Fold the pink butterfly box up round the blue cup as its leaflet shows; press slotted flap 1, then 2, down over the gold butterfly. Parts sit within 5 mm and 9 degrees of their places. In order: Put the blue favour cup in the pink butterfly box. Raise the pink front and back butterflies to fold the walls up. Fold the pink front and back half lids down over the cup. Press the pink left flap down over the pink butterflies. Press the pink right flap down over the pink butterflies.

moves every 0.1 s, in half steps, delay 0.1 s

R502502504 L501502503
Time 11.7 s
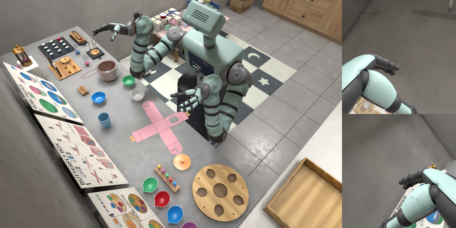C554 R431633452449500414414500551080t513490603i518589604m503590605e458708479 L510642368405500470473540587081t513510603i518411604m503411605e563724383

R502496504 L502496504e483488506
R504484505e503472499 L504484505e465486528
R506470506499500502500e509462505 L506470506499500502500e461478544
R508460507e512454511 L505460507e467464550
R508454507e512444511 L503454506e468452551
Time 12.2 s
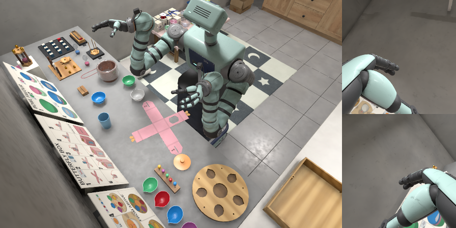C554 R431628452449500414414499551080t513490603i518589604m503590605e459704479 L510636368404499470473541587081t513510603i518411604m503411605e558722389

R504448505e510436510 L502448504e466442547
R501454503500500500500e509442512 L502454501e477446540
R500462500e510450515 L500462500e491450532
R500464500e511452513 L500464500e495450529
R502460501e509448512 L502460501e490446529
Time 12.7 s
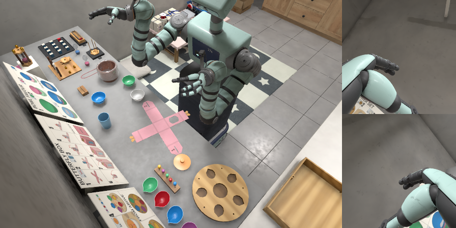C554 R432614453449499414414499551080t513490603i518589604m503590605e462691484 L510623369405499470472541587081t513510603i518411604m503411605e553711402

R502460501e507446511 L502460501e489446528
R502464501e508448509 L500464500e492448526
R502466501e508450509 L500466500e493448524
R500466500e508450509 L500466500e493448524
R500462500e507446508 L500464500e488444525
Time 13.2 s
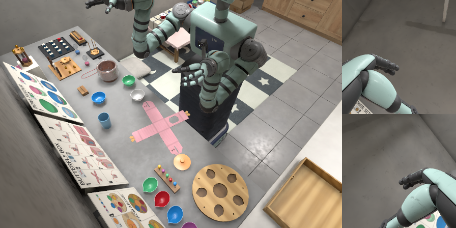C554 R432603453449499414414499551080t513490603i518589604m503590605e465680488 L510611368405499470472541587081t513510603i518411604m503411605e552699410

R500464500e505446507 L500464500e488444525
R499468502e504450509 L502466501e488446525
R500468500e504450509 L500468500e486444529
R500474500501500498500e506454510 L498474499e489450531
R500486500e505466507 L500486500501500498500e489458528
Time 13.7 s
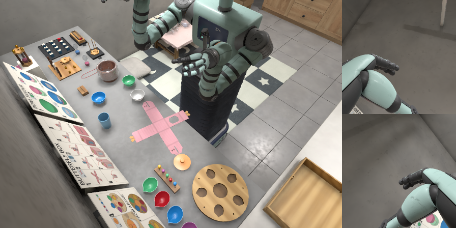C554 R431593452449500414414500551080t513490603i518589604m503590605e467670491 L510601368405499470472541587081t513510603i518411604m503411605e550687419

Re501480503 L500498500e484472521
Le484484507
hold
hold
hold
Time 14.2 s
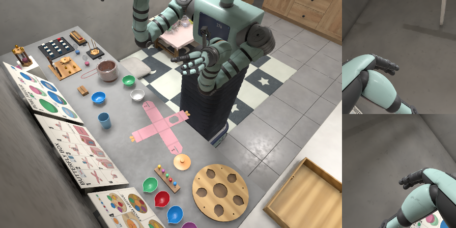C554 R431592452449500414414500551080t513490603i518589604m503590605e468667493 L509601368405500470473540587081t513510603i518411604m503411605e549683425

B500500501
B502503509
R502500501 B506508522
B510513537
B513517551
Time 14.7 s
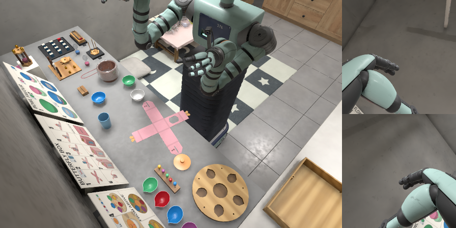C554 R433592444453500412412500547080t513490603i518589604m503590605e469667488 L516600363406500466469541586081t513510603i518411604m503411605e551683422

B515521561
B517524568
B517524569
B515522564
B514520559
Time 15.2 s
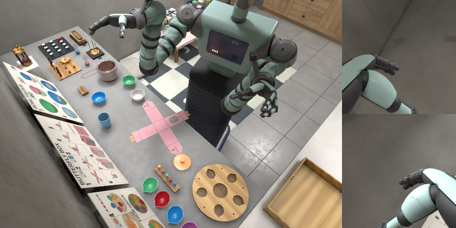C554 R456593391475502403403499525080t513490603i518589604m503590605e475667453 L556603333417500444449539577081t513510603i518411604m503411605e570682408

B511516549
R511494509 B508512536
B505507520
hold
hold
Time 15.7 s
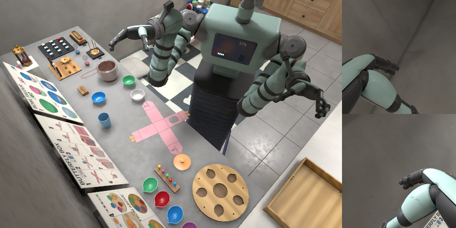C554 R475592373489500401401499511080t513490603i518589604m503590605e486667428 L582600329426499433438540568081t513510603i518411604m503411605e587681399

hold
hold
hold
hold
hold
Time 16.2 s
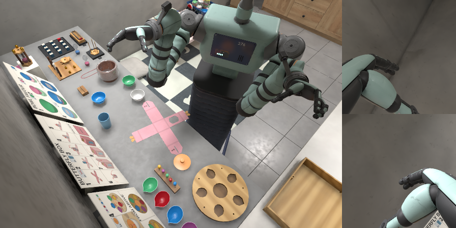C554 R473592374489500401401499511080t513490603i518589604m503590605e486667427 L580600330426499433439540568081t513510603i518411604m503411605e587681399

hold
hold
hold
R499500511500500500500 L501498510500500500500 B500500500
R492500509499504502500 L500500507
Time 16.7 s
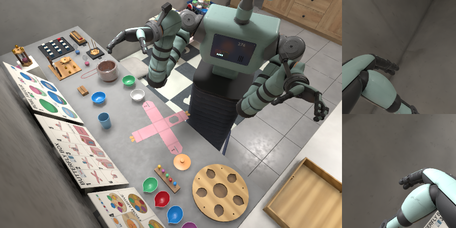C554 R473592373489500401401499511080t513490603i518589604m503590605e486667427 L580600329426500433439540568081t513510603i518411604m503411605e587681399

R475502511497510505500
R458500517495516509500
R447498525492524514500e507508500
R437496533491530520500e505514503
R431494539491534527500e499516511
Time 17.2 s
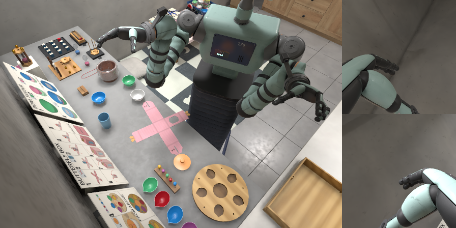C554 R463591376474494404404490526080t513490603i518589604m503590605e484670430 L581601329426499433438539568081t513510603i518411604m503411605e587681399

R430490545491538536500e493520517
R435488548491538543500e490522522
R445490547494536552500e488524525
R459490543498532559500e488524530
R477496533506528566500e488524532
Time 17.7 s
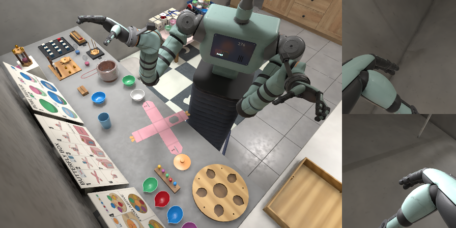C554 R447587387451471418430457557080t513490603i518589604m503590605e477679441 L581601329426499433438539568081t513510603i518411604m503411605e587681399

R493506517514522572500e486522536
R508524498526514575500e488522537
R518548480538506575500e490520538
R523576465551498573500e491516541
R521608455562494568500e492512539
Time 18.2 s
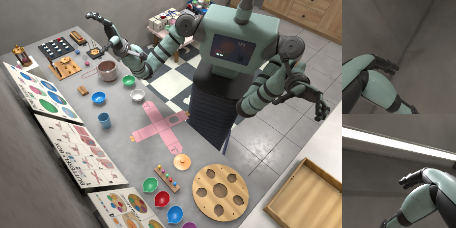C554 R450592385466460415485413547080t513490603i518589604m503590605e469689461 L581600329426499433438539568081t513510603i518411604m503411605e587681399

R508646454573492558500e497512537
R494676462582490549500e495506536
R484694479589490542500e486496540
R472706500592492532500e475484543
R458708525593496526500e474478538
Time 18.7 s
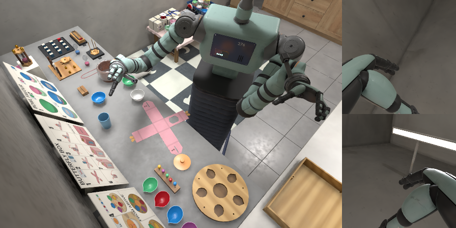C554 R452638375481518403532408477080t513490603i518589604m503590605e467695483 L581601329426499433438539568081t513510603i518411604m503411605e587681399

R448700551592502520500e479478529
R445680572586506515500e482478520
R444658586581508512500e482478511
R446634594573510509500e484480504
R452608592562512508500e485482498
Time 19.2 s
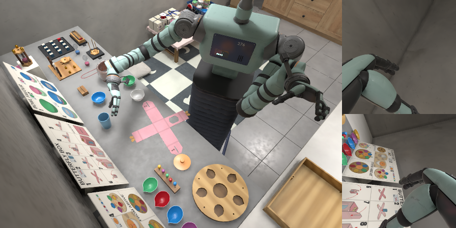C554 R438689393469578446542460419080t513490603i518589604m503590605e464692502 L581600329426499433438539568081t513510603i518411604m503411605e587681399

R458584585552512506500e483482493
R468562572541510505500e483484486
R478542554530508504500e483488477
R486524533518504501500e485490470
R494514515509502501500
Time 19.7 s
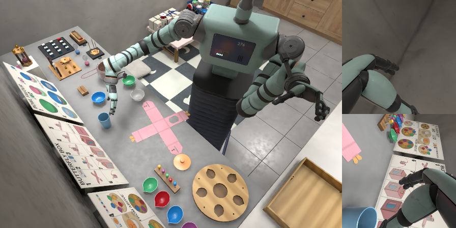C554 R428707413460590483535498406080t513490603i518589604m503590605e464689510 L581600329426499433438539568081t513510603i518411604m503411605e587681399

hold
hold
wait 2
Lm500502500
Li498500500m500517498
Li496500500m500540486
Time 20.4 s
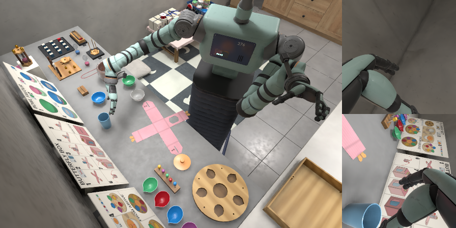C554 R428708414460590486534501406080t513490603i518589604m503590605e463689510 L581600329426499433438539568081t513510603i518411604m503411605e587681399

Li496500500m501547466
Li497500500m502533462
Lm501513472
Lm501503488
hold
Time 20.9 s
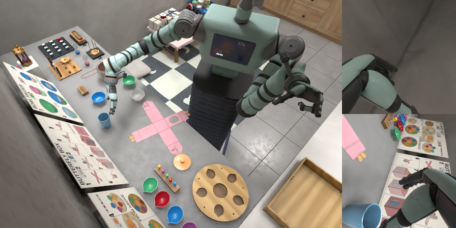C554 R428708414460590486534500406080t513490603i518589604m503590605e463689510 L581601329426499433438539568061t513510603i513411604m505463567e587681399

Lm500500499
L489498507498502496500
L463490516491508488500
L424480528479518472500
L382474545467528453500e536490461
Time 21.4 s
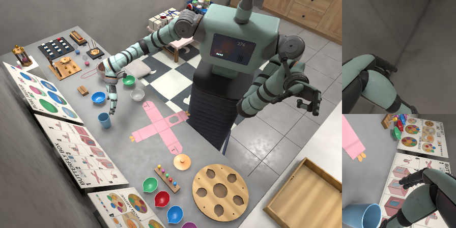C554 R428708414460590486534500406080t513490603i518589604m503590605e463689510 L578599330424500435442544569061t513511603i513411604m505463563e588681398

R498504503 L347482567457538438500e538484457
L317502591445548427500e547482451
L295536616434556418500e550480448
L290584638428562413500e549478450
L300636655429568411500e545476454
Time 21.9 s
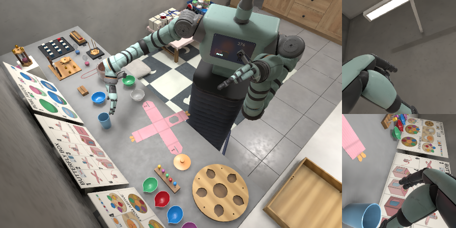C554 R428708414460590486534500406080t513490603i518589604m503590605e463689510 L534599350413528460507588547061t513511603i513411604m505463563e592678392

L327680666433572416500e535476463
L365712667440574420500e527478469
L408732661447574424500e518478476
L451736642454572432500e516482479
L488728618461568439500e513484482
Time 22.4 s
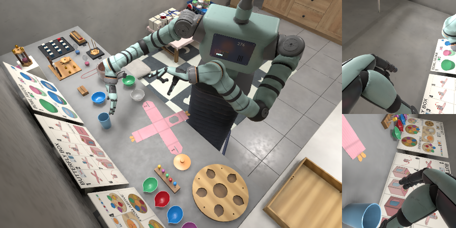C554 R428708414460590486534501406080t513490603i518589604m503590605e463689510 L492650393435573480575558467061t513511603i513411604m505463563e593673389

L517708591469560445500e513486482
L535678564476552454500e513488485
L542648543481544461500e515492486
L539612529486532471500e517494487
L530576520493522480500e517496487
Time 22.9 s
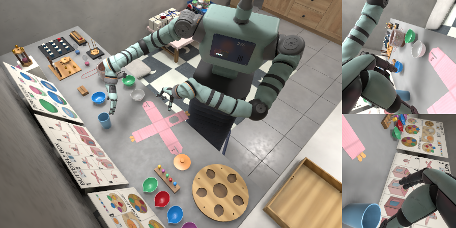C554 R428708414460590486534501406080t513490603i518589604m503590605e463689510 L497703415463591483559508420061t513511603i513411604m505463563e592671388

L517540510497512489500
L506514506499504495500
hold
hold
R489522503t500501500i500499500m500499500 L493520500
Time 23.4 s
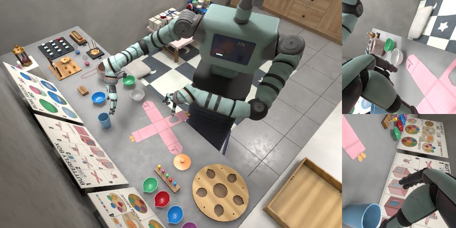C554 R428708414460590486534500406080t513490603i518589604m503590605e463689510 L501713417470594483551500414061t513511603i513411604m505463563e591670388

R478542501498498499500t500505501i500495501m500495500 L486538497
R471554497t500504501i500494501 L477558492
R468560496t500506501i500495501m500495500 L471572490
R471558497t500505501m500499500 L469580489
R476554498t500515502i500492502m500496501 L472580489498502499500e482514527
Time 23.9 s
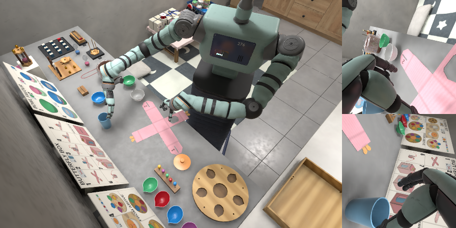C554 R422718413461591485535500406077t513494604i518583605m503585605e465692507 L496725415471594483550500414061t513511603i513411604m505463563e588676394

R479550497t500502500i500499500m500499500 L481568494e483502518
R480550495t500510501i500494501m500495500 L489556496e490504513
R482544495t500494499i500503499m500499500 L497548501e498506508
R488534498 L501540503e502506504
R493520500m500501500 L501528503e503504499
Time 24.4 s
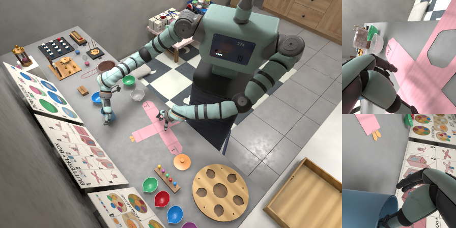C554 R417731411461591485535500406062t513504606i518578607m504581605e467695500 L492742412471594483549500413061t513511603i513411604m505463563e581678402

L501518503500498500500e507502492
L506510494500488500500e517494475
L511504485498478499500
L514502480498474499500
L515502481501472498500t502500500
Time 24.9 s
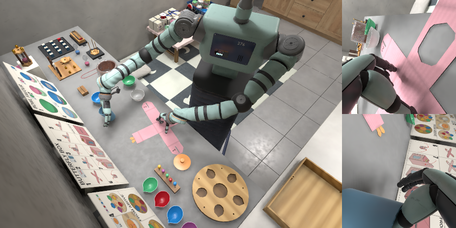C554 R416733411460590485535500406071t513497605i518581606m504581606e467695499 L493747410472594481557500418061t511510603i513410603m505463563e581677401

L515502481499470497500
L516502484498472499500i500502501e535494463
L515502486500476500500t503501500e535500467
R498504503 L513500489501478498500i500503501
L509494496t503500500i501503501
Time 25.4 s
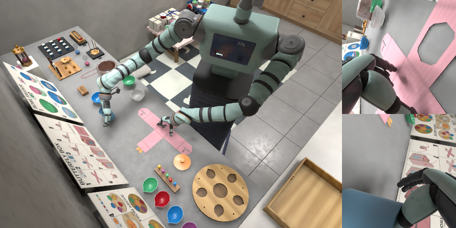C554 R416733411460590485535500406071t513497605i518581606m504581606e467695499 L497747404478594475576500434062t512511603i513410603m505463563e585673394

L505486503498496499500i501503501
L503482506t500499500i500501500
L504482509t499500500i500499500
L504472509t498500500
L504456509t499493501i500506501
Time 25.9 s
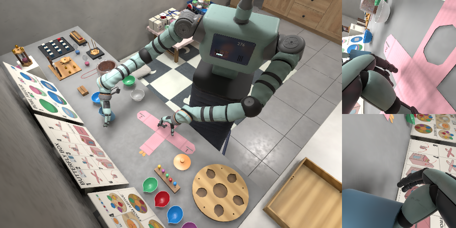C554 R416733411460590485535500406071t513497605i518581606m504581606e467695499 L497743402480594473579500439060t514510603i513412604m505463563e586670391

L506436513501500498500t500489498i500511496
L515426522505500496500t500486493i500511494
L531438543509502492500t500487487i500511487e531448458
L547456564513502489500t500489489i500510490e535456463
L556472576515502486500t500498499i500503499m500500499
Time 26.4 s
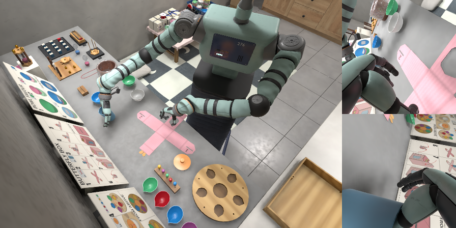C554 R416733411460590485535500406071t513497605i518581606m504581606e467695499 L501726406482595476579500439037t513495598i513427598m505463563e589658385

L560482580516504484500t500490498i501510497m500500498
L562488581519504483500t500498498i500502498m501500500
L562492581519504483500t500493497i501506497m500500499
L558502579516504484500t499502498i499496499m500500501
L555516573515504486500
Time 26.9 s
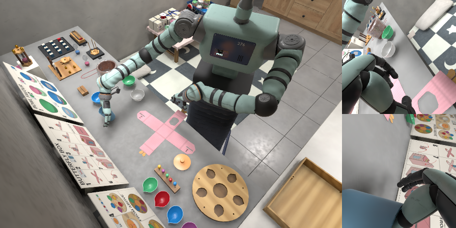C554 R416733411460590485535500406071t513497605i518581606m504581606e467695499 L517720427493599492577500437024t513486592i514436592m505463562e592654381

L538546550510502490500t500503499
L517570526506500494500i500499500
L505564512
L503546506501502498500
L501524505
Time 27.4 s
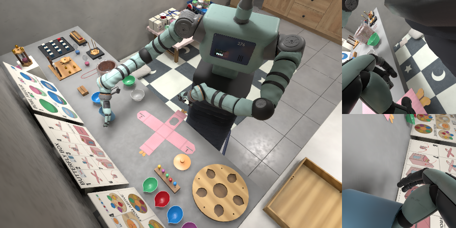C554 R416733411460590485535500406071t513497605i518581606m504581606e467695499 L525732437500600500577500436027t513488590i513433591m505463562e593664384

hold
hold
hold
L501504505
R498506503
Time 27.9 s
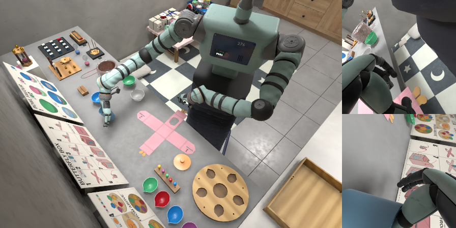C554 R416733411460590485535500406071t513497605i518581606m504581606e467695499 L525734437500600500576500435027t513488590i513433591m505463562e594666384

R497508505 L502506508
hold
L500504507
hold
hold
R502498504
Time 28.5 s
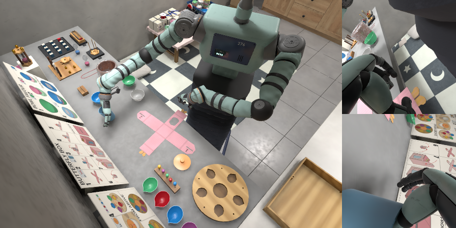C554 R416733411460591485535500406071t513497605i518581606m504581606e467695499 L525735438500600500576500435027t513488590i513433591m505463562e594666384

R506488506
R506484506
R506484506
R508484507
R508484507e492498477
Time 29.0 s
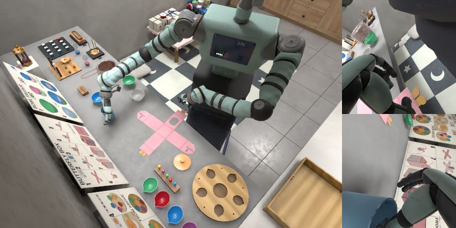C554 R417729411460590485535500406071t513497605i518581606m504581606e467694502 L525735438500600500576500435027t513488590i513433591m505463562e594666384

R511476509e491496479
R515468511t500497500i500503500m500503500
R520464521
R522470534
R522484547
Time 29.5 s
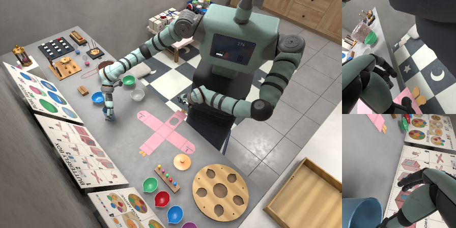C554 R421721414460590485535500406076t513495605i518584606m503584606e466693507 L525735438500600501576500435027t513488590i513433591m505463562e594666384

R519496555
R514502547
R510506535e499500497
R505506519e494502483
hold
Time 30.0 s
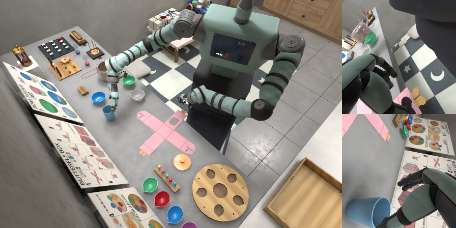C554 R426718426460590485535500406077t513494605i518584606m503584606e470692519 L525735438500600500576500435027t513488590i513433591m505463562e594666384

hold
hold
R490518501t500502500i500498500m500498500
R480532498t500504501m500499500
R477540496t500517502i500490502m500494500
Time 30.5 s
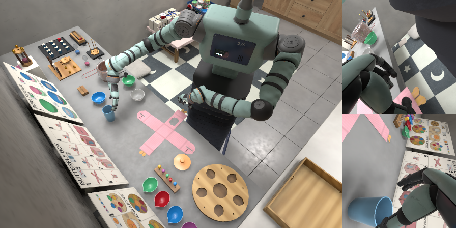C554 R426719426460590485535500406076t513495605i518584606m503584606e470692519 L525735438500600500576500435027t513488590i513433591m505463562e594666384

R478544494t500501500i500499500m500499500
R480546495t500512501i500492501m500496500
R481544496t500492498i500504499m500501500
R483540497t500502500i500499500m500498500
R487530499t500492498i500505498m500502499
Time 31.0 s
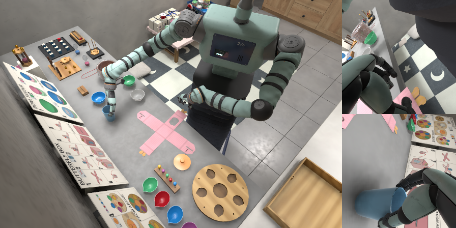C554 R420730424460591485535500406060t513505606i518577607m504580606e471695513 L525735438500600500576500435027t513488590i513433591m505463562e594666384

R493518500i500503499m500502500
Rm500502500
hold
hold
Rt500506500i500495500m500495500
Rt500512500i500489500m500489500
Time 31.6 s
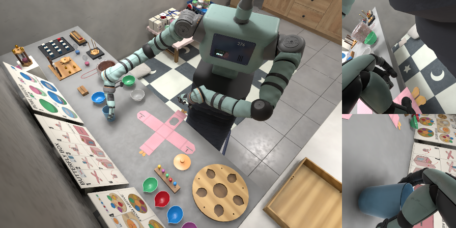C554 R419734423460590485535500406072t513497604i518582605m504582605e471696511 L525735438500600500576500435027t513488590i513433591m505463562e594666384

R499506502t500512500i500489500m500488500
Rt500503500i500499500m500499500
Rt500508500i500496500m500498500
Rt501514499i500492500m500496499
Rt501517498i500489499m500494499
Rt501515498
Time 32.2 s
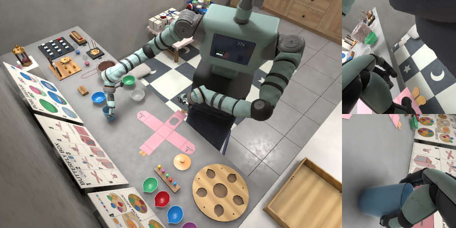C554 R419734423460590485535500406050t513509605i518572606m503572605e471696511 L525735438500600500576500435027t513488590i513433591m505463562e594666384

Rt501516498i499488499m500493499
hold
hold
hold
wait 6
R499492502
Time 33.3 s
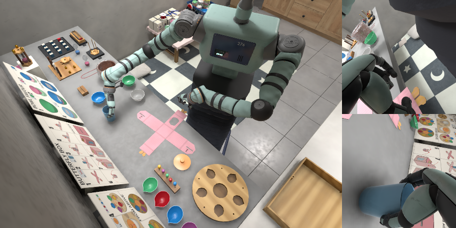C554 R419734423460590485535500406049t513510605i517571605m503572605e471696511 L525735438500600500576500435027t513488590i513433591m505463562e594666384

R499470502e483492477
R500452504t500517497i500489499
R500440504
R514442499
R537450491
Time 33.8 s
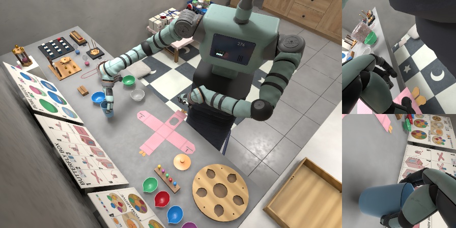C554 R420721423460590485535500406049t512510604i518571605m503572605e468693513 L525735438500600500576500435027t513488590i513433591m505463562e594666384

R562468485
R585488480t501515498i500490499e502512473
R599502476499498497500t501514499m501495500e508522466
R600504474i499491500e506522457
R600504474t501513499i499492500e506524450
